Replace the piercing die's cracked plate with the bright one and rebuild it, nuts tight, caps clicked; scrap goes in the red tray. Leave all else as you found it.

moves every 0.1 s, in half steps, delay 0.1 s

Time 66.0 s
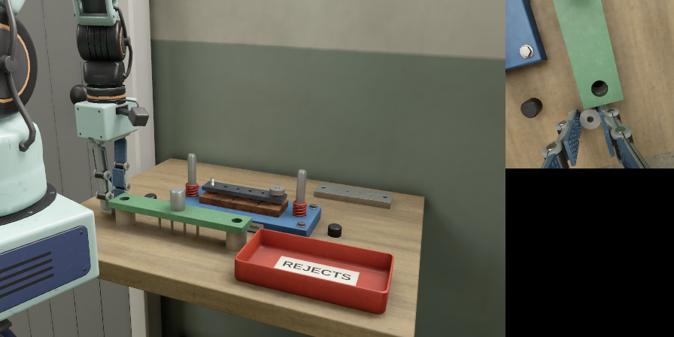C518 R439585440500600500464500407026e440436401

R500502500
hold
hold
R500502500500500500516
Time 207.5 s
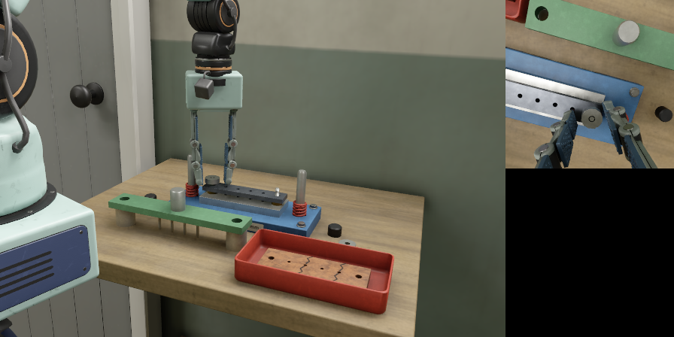C518 R484571446500600500401500484039e448436399

R498486501
R503476497500498500503
R514476477500494500500
R528482456500490500500
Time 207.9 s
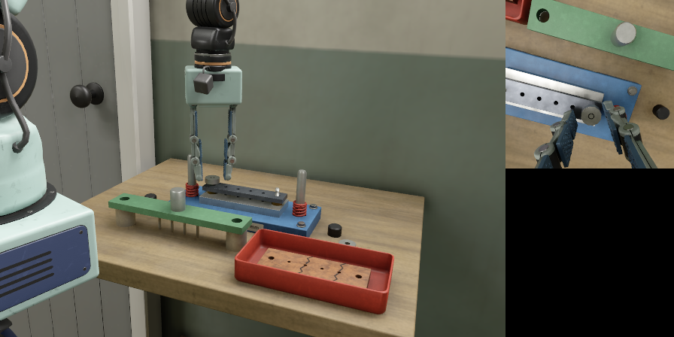C518 R484568446500600500401500483042e447434395

R545490441500484500500
R558496435500482500500
R566502434498482501500
R569506437498482501500
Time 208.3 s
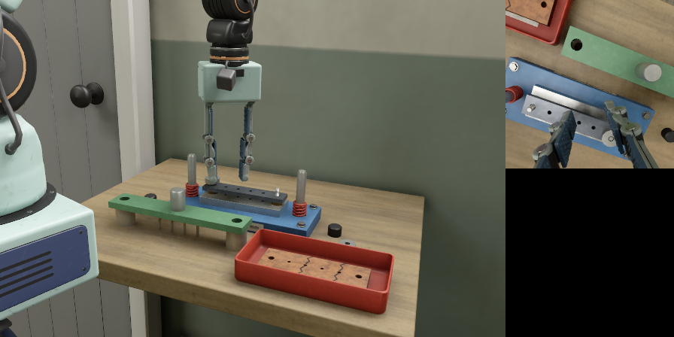C518 R495566432500600501404500472042e452432389

R573510443499482498500
R579514449499482498500
R581518457498482501500
R583520463498482501500
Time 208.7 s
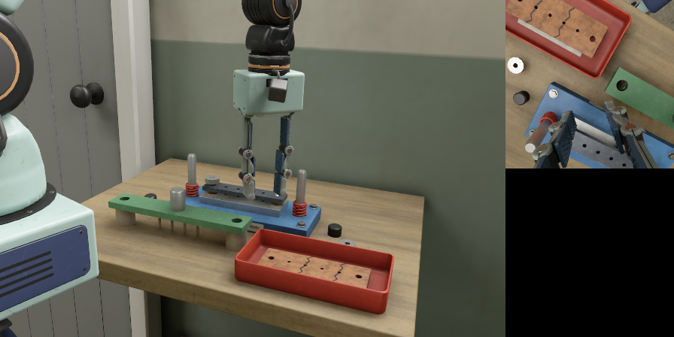C518 R512568420500600500409500458042e462435388

R584522468499482498500
R584524473499484498500
R578524481499484498500
R569524487499482498500
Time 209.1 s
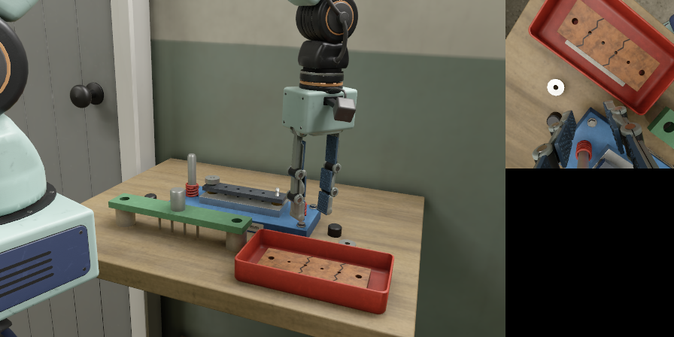C518 R530573413499600500415499447042e475442389

R553522495499484498500
R535518500501488498500
R519508501501492498500
hold
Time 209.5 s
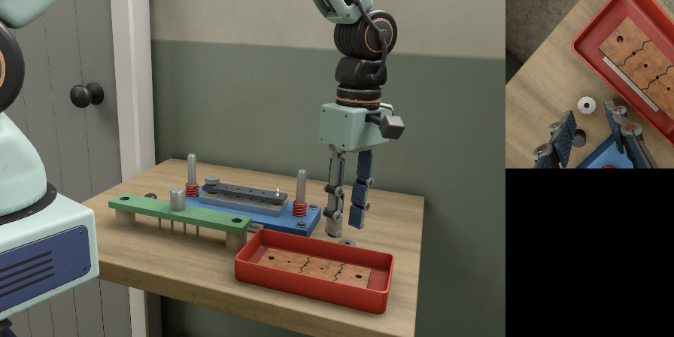C518 R540578412500600500422500438042e481447389

R500500500500500500500
hold
hold
hold
hold
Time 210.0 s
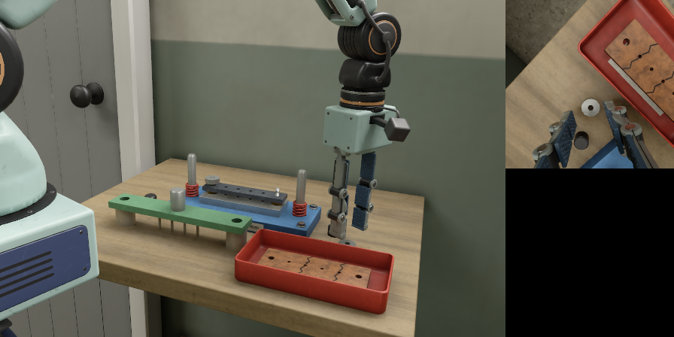C518 R541578412500600500422500437042e481447389

R498500501
hold
hold
hold
R500516500e510508497
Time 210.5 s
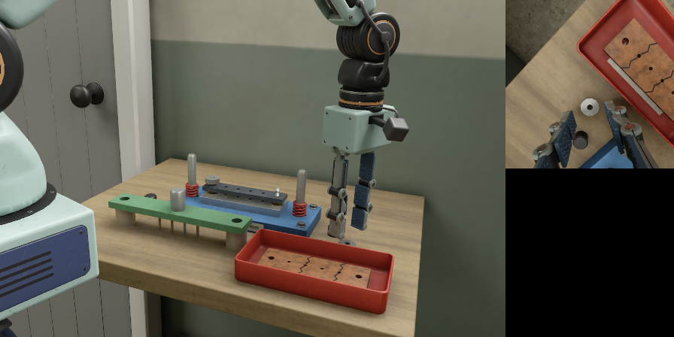C518 R541578412500600500422500437042e481447389

R499532498e516514499
R499532498
R500522500
R500514500
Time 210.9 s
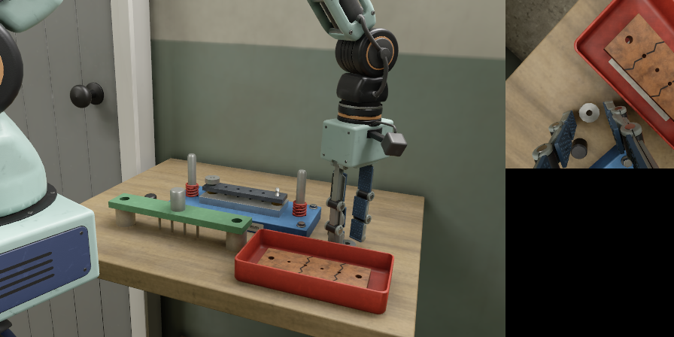C518 R540584412500600500422500437042e484450390

R500510500
hold
hold
R500498500500500500460
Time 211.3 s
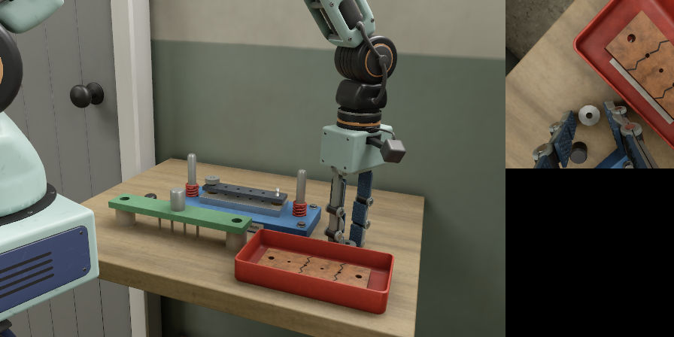C518 R540585412500600500422500437042e485450390

R500500500500500500460
R500500500500500500461
hold
hold
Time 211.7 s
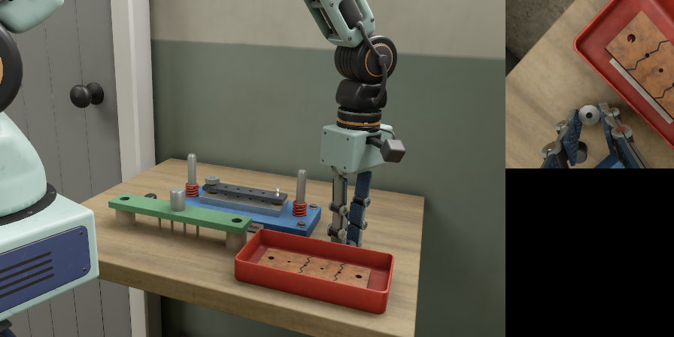C518 R540585412500600500422500437027e485450390

hold
hold
hold
R500486500
R498468499500498500500
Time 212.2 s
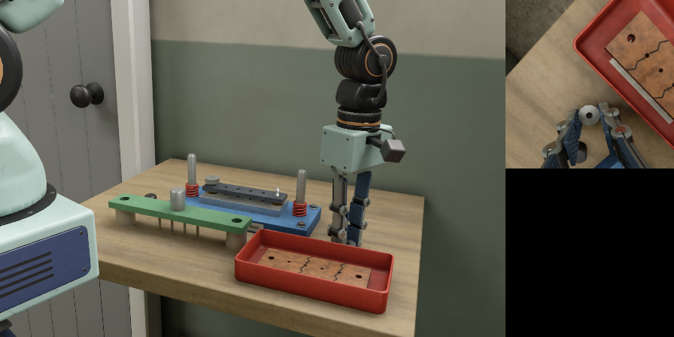C518 R540585412500600500422500437027e484450390

R484454494500492500500
R468446491500486500500
R443442490500480500500
R422444492498476501500
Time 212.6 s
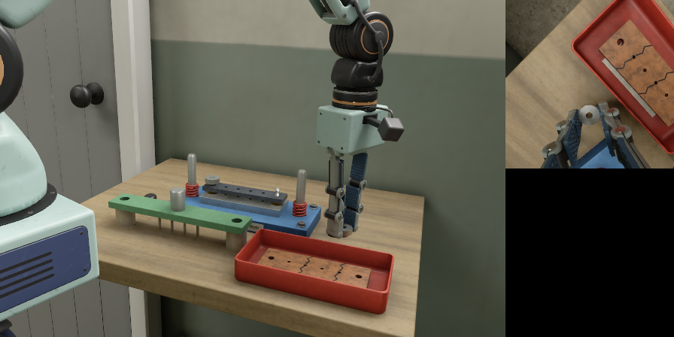C518 R535574411501600501427501431027e475441385

R414454507498474501500
R415462530499476502500
R429474557499476502500
R448486578499474502500
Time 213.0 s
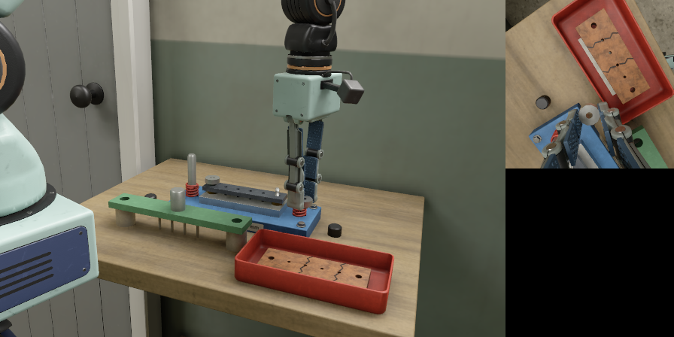C518 R517564414501600500441501419027e462433382

R472498586501476502500
R490506578501476502500
R502510562502478499500
R504510543502482499500
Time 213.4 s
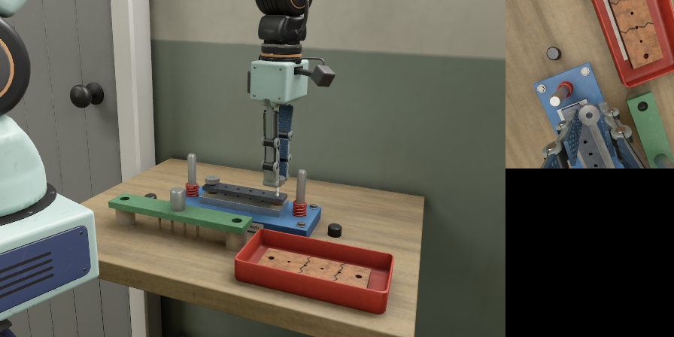C518 R512564432500600499458499409027e463436389

R503508522
R502504506500496500500
R502504499
hold
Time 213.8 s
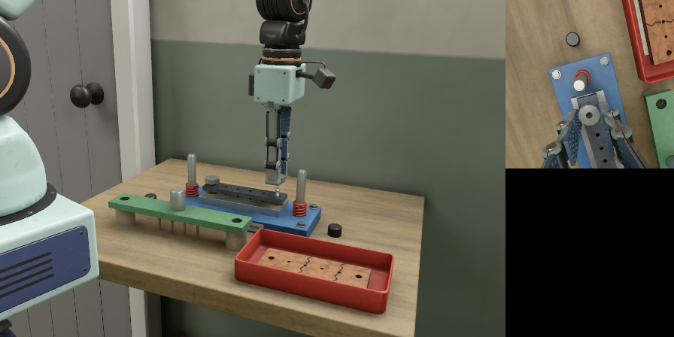C518 R512566436500600500464500407027e465438390

hold
hold
R498504501502502499500
R498510501
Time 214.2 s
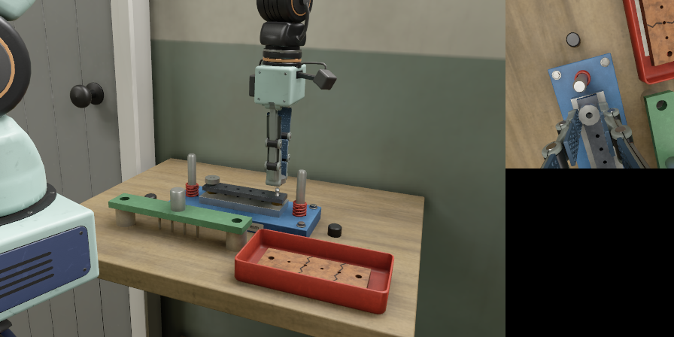C518 R512566436500600500464500407027e465438390

R499514498
R500518500
R500516500
R500510500
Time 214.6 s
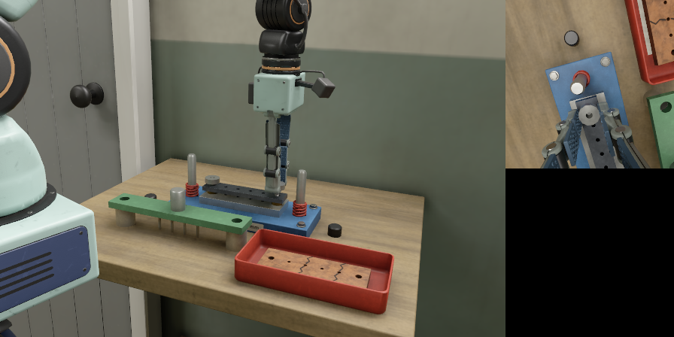C518 R512570436500600500463500407027e466439392

R500504500
hold
hold
R500502500500538500500
R501502502500578500500
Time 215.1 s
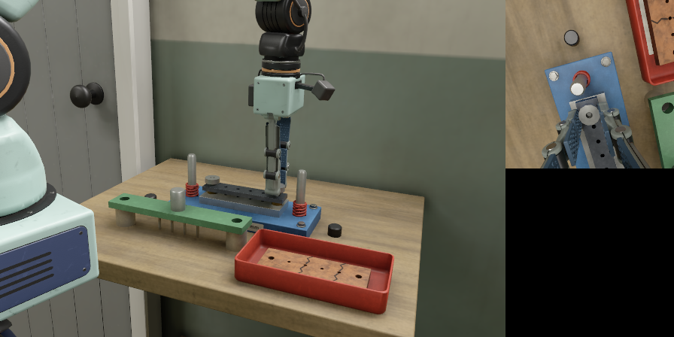C518 R512570436500600501460501409026e466439393

R501502502500590500500e490502516
R502502501500590500500
R502502501500592500500
R502502499500586500500
